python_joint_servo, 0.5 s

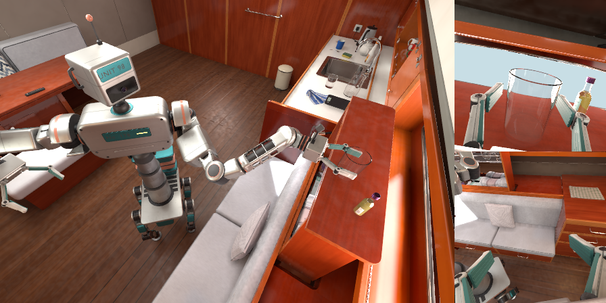R joints 80 93 -42 136 -76 75 -38, 385 -274 139, 43 65 -63, 88 -46 13, 144. L joints 82 11 61 90 7 -68 145, 584 867 255, 71 70 0, 70 -71 0, 108. Torso joints 377. Camera 914 286 842, -63 17 -76, 23 97 3
right.servo_j([1.393, 1.623, -0.734, 2.368, -1.324, 1.314, -0.660])
right.gripper.move(0.144)
left.servo_j([1.429, 0.201, 1.066, 1.567, 0.115, -1.181, 2.527])
left.gripper.move(0.108)
torso.move(0.377)

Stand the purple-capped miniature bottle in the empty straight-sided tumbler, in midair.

right.servo_j([1.393, 1.623, -0.734, 2.368, -1.323, 1.313, -0.661])
left.servo_j([1.438, 0.109, 1.082, 1.773, 0.143, -1.330, 2.520])
